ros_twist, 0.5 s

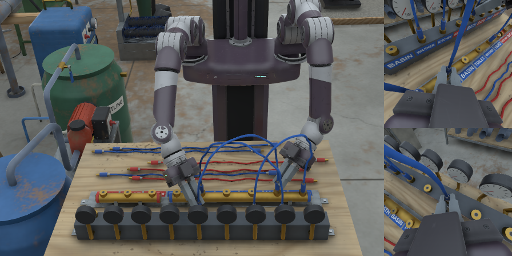R 703 -131 105, 56 46 -69, 63 -78 0, 11. L 577 115 76, 57 -57 -60, -71 -71 0, 12. Base. Camera 1736 -17 1084, -82 -9 -57, -7 100 -5

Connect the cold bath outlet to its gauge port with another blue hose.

right_twist: {linear: {x: -0.008, y: 0.002, z: -0.036}, angular: {x: -0.04, y: 0.04, z: -0.16}}
right_gripper: {position: 0.000}
left_twist: {linear: {x: -0.006, y: -0.001, z: -0.035}, angular: {x: 0.04, y: 0.03, z: 0.15}}
left_gripper: {position: 0.000}
cmd_vel: {linear: {x: 0.000, y: 0.000}, angular: {z: 0.000}}
